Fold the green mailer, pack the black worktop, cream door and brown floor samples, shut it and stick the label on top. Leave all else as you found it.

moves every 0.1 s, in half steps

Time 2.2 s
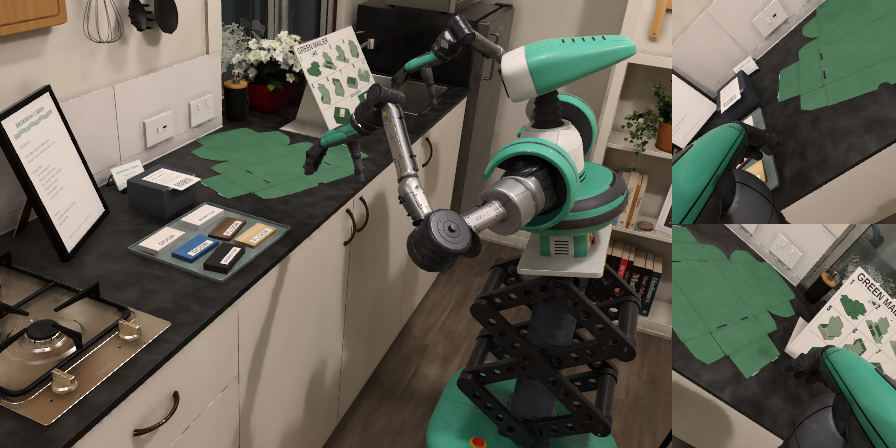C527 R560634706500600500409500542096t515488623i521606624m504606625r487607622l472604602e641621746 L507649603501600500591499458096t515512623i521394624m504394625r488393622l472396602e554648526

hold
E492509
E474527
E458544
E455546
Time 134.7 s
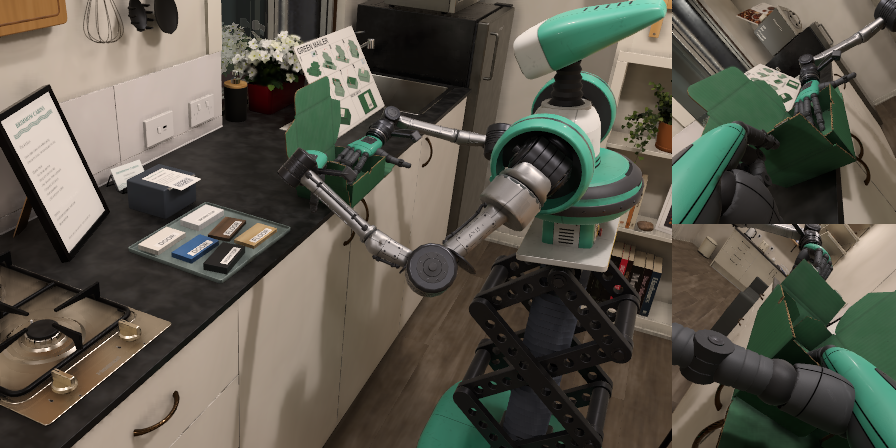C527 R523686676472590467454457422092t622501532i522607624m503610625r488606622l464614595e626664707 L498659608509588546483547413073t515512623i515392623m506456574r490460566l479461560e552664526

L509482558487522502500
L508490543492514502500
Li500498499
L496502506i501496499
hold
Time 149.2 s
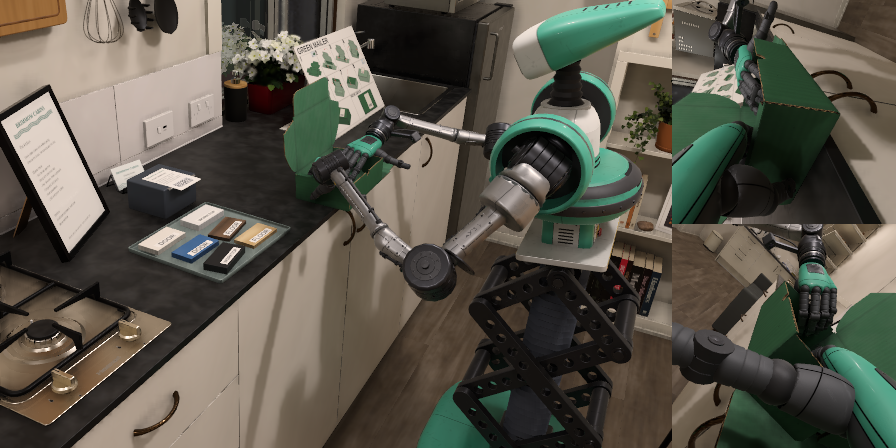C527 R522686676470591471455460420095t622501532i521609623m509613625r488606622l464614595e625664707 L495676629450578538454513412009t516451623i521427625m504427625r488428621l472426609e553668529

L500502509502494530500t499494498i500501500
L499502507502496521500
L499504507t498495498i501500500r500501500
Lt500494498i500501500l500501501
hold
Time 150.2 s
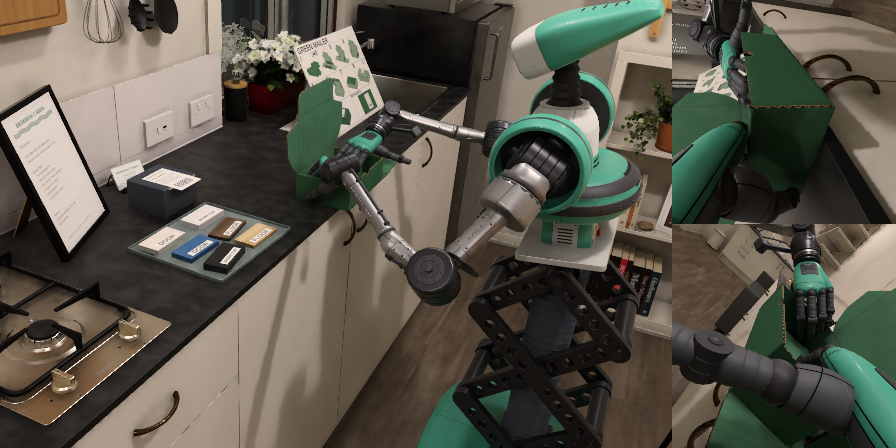C527 R523681676472592473455462419086t622501532i521598627m507606626r488606622l464614595e625662709 L494675630441572535456507411029t515467625i521423625m504423625r488423622l472422610e554668528

R503446501502500499500m497504499 L508496507487494482500t500520499
R503470501 L506498504493496490500
R502492499499500498500 L501500502498498496500
hold
R500500500 L500500500
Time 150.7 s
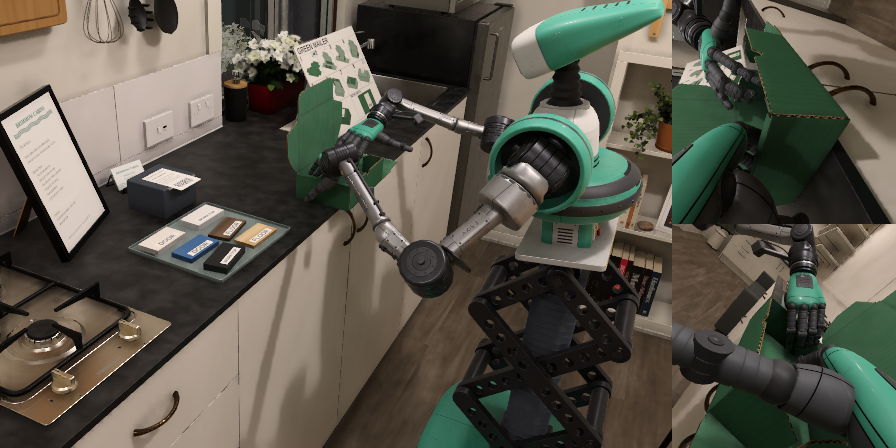C527 R523674676473592473454463419086t622501532i521595627m504610625r488606622l464614595e624659710 L495675631446579529459505409052t515487624i521420625m504420625r488419622l472417610e551667531

hold
R503484501499500498500 L504500503497498495500
R506466504498502496500 L505500506491498487500
R513444509495502489500 L509498509488496479500
R524432517489504483500 L510496511484494477500
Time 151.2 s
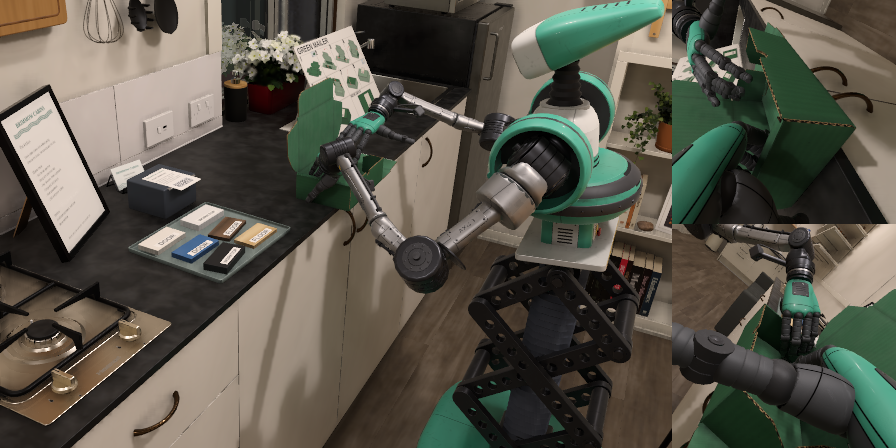C527 R524668677476593471452463420086t622501532i521595627m504610625r488606622l464614595e623657711 L497675632453585524461504408052t515487624i521420625m504420625r488419622l472417610e549665534

R530432521490512480500 L510498511482492473500
R535446521494522483500 L511498513482492473500
R531464518499530489500 L512498512482494473500
R528482515504534494500 L512498510482494473500
R524488513506536495500 L510500511482494473500
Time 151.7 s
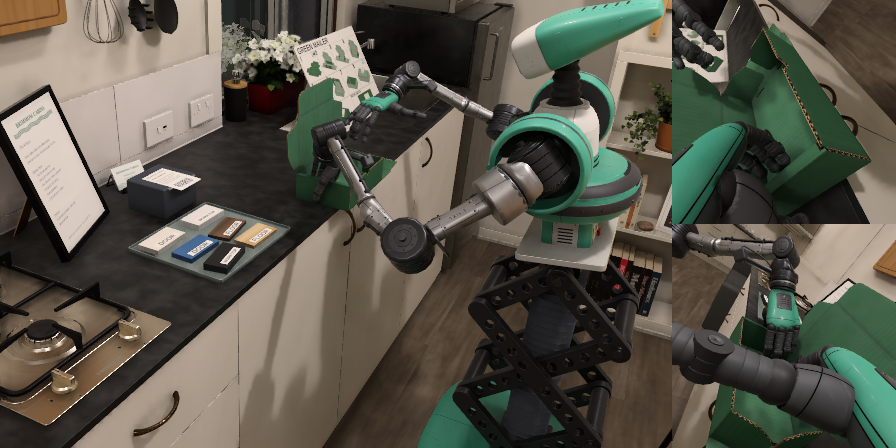C527 R532656681482594471435466432086t622501532i521595627m504610625r488606622l464614595e631652717 L500675634471595508466498406052t515487624i521420625m504420625r488419622l472417610e542661545

R523490511506536495500 L510500511482492473500
R521488512506536495500 L510500511482492473500
R523488511506534495500 L510500511482492473500
R523488511507534496500e540474518 L508506507488496481500
R522488513507536496500 L504514503496498491500
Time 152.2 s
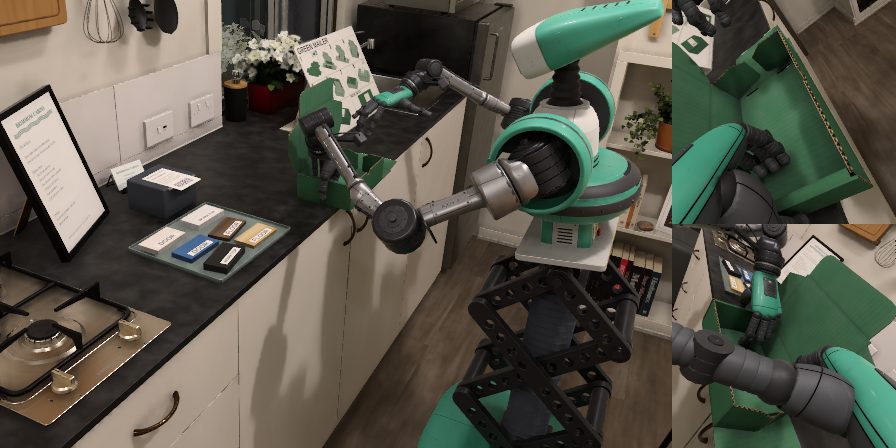C527 R538652685478596484414473457086t622501532i521595627m504610625r488606622l464614595e642648722 L503676636496599491471490405052t515487624i521420625m504420625r488419622l472417610e539657555

R522488513507536496500 L500514500
R521488512506536495500
R519490511506532495500 Lt500499500
R516492510504528496500
R510494506504518498500
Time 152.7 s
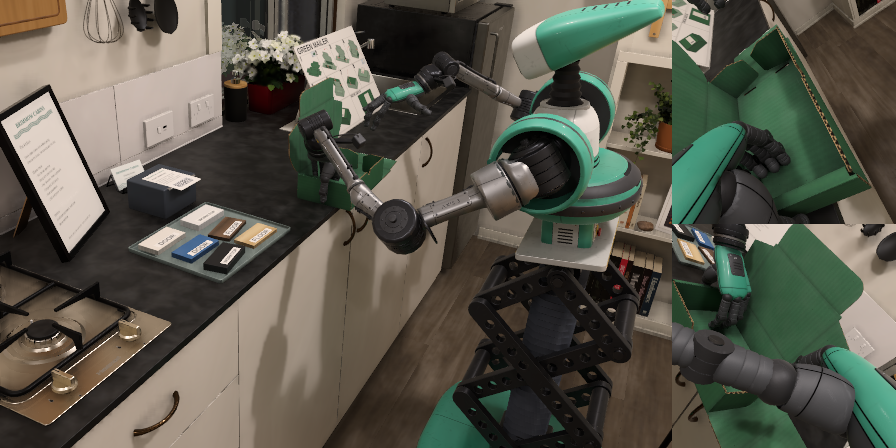C527 R544650689479598496404478483086t622501532i521595627m504610625r488606622l464614595e648643724 L504677636497600491471490405052t515487624i521420625m504420625r488419622l472417610e539657555

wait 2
Lt500498500
Li500499501
Li500498501
R502500499
hold
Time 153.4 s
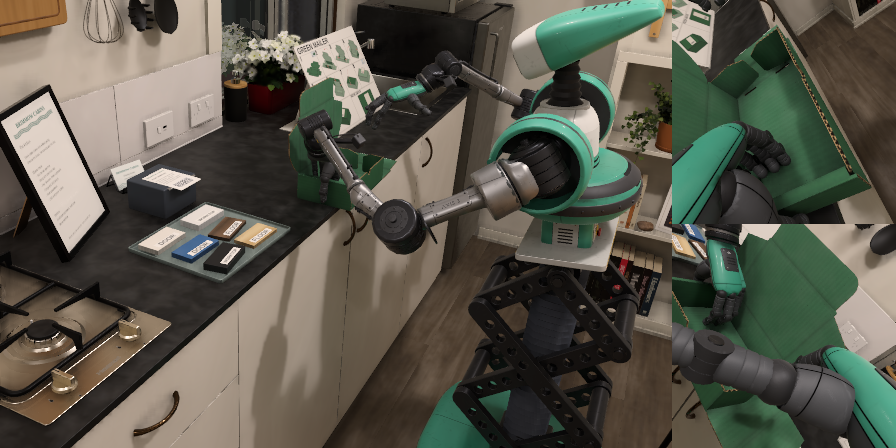C527 R544649689479598497403479486086t622501532i521595627m504610625r488606622l464614595e648642724 L504677636497600491471491405052t515487624i521420626m504420625r488419622l472417610e539657555

R502500499
hold
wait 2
L499510498i500497500
L499514498
L500516500
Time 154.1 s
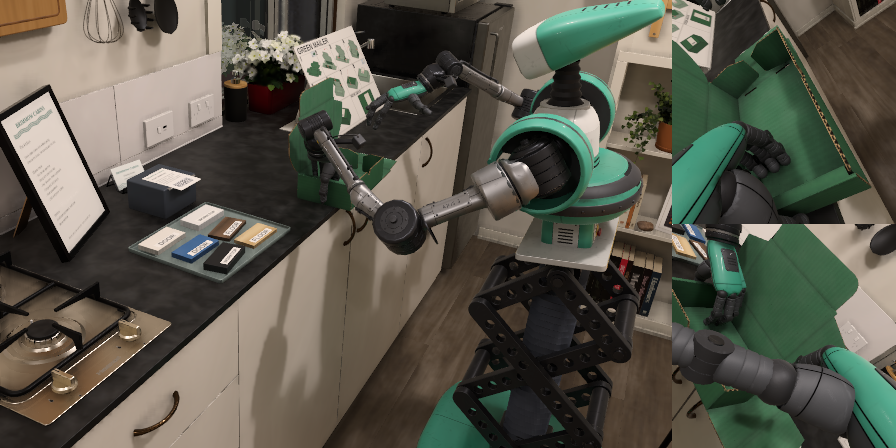C527 R545649689479598497403479486086t622501532i521595627m504610625r488606622l464614595e648642724 L504677636497600492471491405052t515487624i521420625m504420625r488419622l472417610e539657555

L500518500i500497500
L499520498
L499520498t500498500
L499520498
Lt500497501i500496501
Lm500499501
Li500495501
Lt500497500
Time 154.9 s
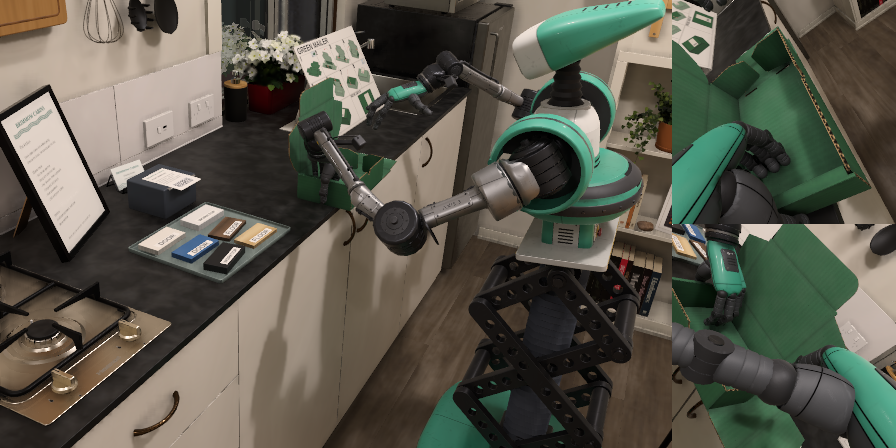C527 R545649688479598497403479486086t622501532i521595627m504610625r488606622l464614595e648642724 L504677636498600493471492405052t515487625i521421625m504420625r488419622l472417610e539658555

Rt499497508i500501500m500497501
Rt487487538i498504499m500480499r500487501l501497502 Lt500497499
Rt464481563i496508498m501451485r500460493l503475511
Rt435482570i495509497m502441461r501439467l510439501 Li501495501m499499500
Rt410495554m502457455r502449450l514430471
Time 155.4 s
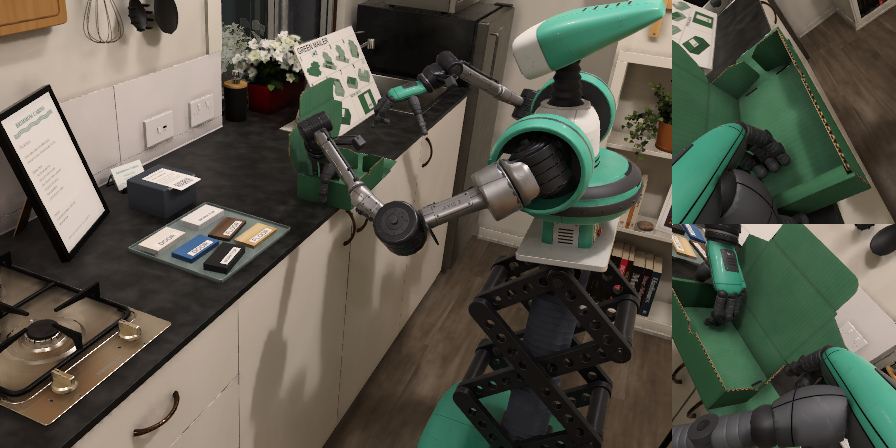C527 R545649688479598497403479486084t589483594i517602625m504562610r488565614l469586606e648642724 L504677636498600493471492405051t515487624i521421625m504420625r488419622l472417610e539658555

Rt432504529r502475456l510453455 Li501494501
Rl505486465
Rm500499494r501499493l502500485
R497502504499500498500t491501501r500501495l501501495
R492510511501496493500r500501496 L500522500i500494501
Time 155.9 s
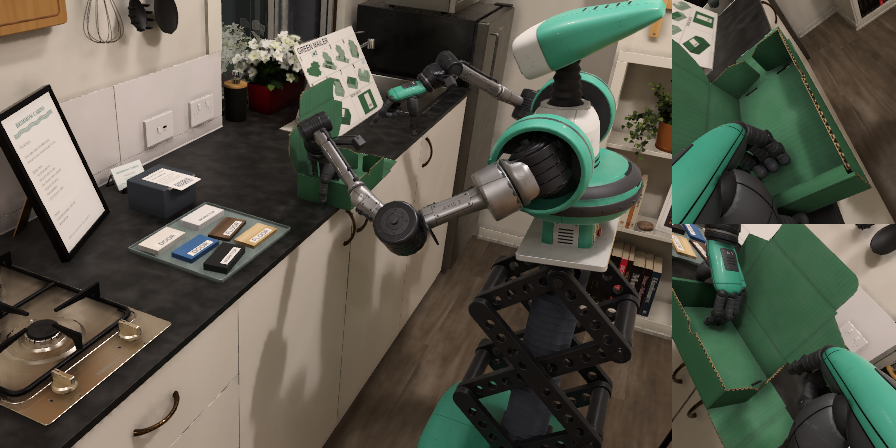C527 R545649689480598497403479486073t518487623i516605624m506544575r490540568l478539560e648642724 L504677636498600493471493405052t515486624i521420625m503419625r488419622l472417610e539658555

R487520522504488485500t495501500l501500499
R479532530506482477500
R474538537506478472500 Lm501500500
R473546536506478472500 Li500493500
R473554531508480476500
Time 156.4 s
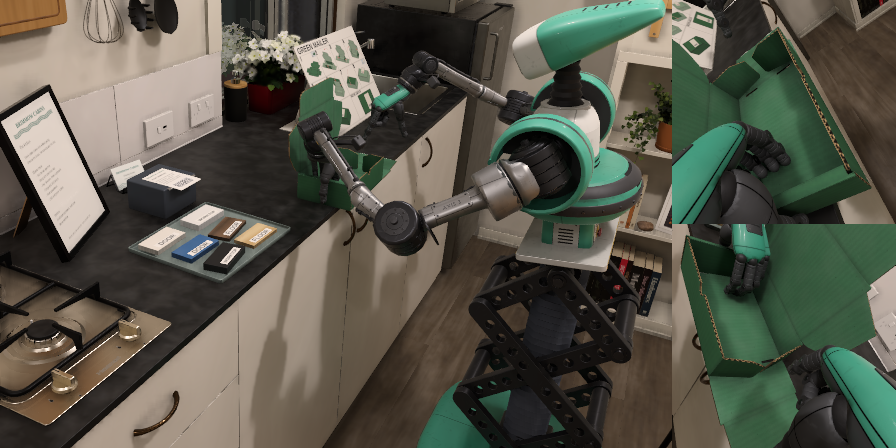C527 R540659697501600500405501469072t515488623i516605624m506544575r490540566l479539560e638643723 L504677636498600493471493405052t515487624i521421625m504419625r488419622l472417610e539658555

R476562519505486484500 Lt501498499
R478566504503494492500 Li500492501
R476556483
R473538464 Lm500501501
R469518451 Lt500497500
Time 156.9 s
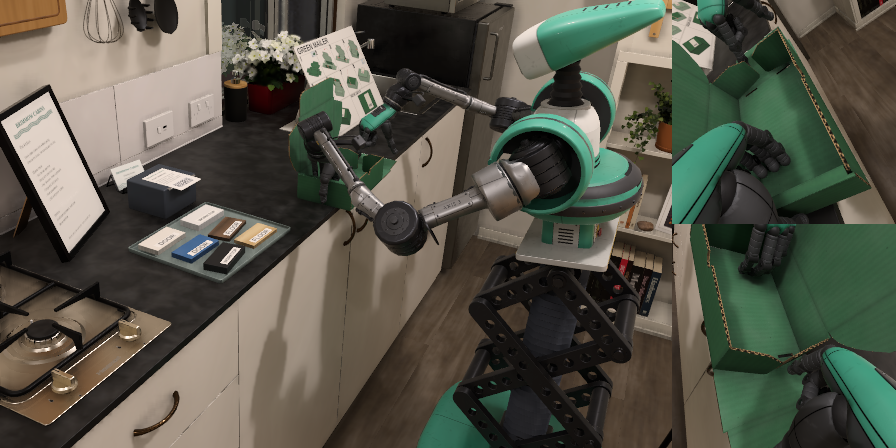C527 R535672694507600503407507465072t515488623i516605624m506544575r490540566l479539560e631648719 L504677636498600493471493405052t515487624i521421625m504419625r488419622l472417610e539658555

R467508447
R465502452 Lt500497501i501491501
R467502461 Lm499501500
R491500491
R523498533
